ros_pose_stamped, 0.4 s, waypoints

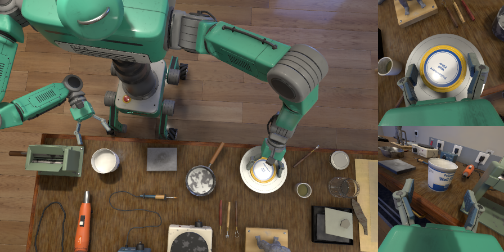R 362 -45 62, 81 57 -9, 58 -82 0, 100. L 394 607 73, 70 -5 -71, -8 -100 0, 100. Camera 454 328 1182, -17 -2 -99, -15 99 1
right_pose: {position: {x: 0.3623, y: -0.0448, z: 0.0617}, orientation: {x: -0.704, y: -0.224, z: -0.642, w: 0.203}}
right_gripper: {position: 0.1002}
left_pose: {position: {x: 0.3939, y: 0.6070, z: 0.0735}, orientation: {x: 0.923, y: -0.036, z: 0.382, w: 0.013}}
left_gripper: {position: 0.0997}

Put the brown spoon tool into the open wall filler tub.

right_pose: {position: {x: 0.3623, y: -0.0448, z: 0.0618}, orientation: {x: -0.704, y: -0.224, z: -0.642, w: 0.203}}
left_pose: {position: {x: 0.3910, y: 0.6065, z: 0.0785}, orientation: {x: 0.923, y: -0.036, z: 0.383, w: 0.013}}
left_gripper: {position: 0.1158}
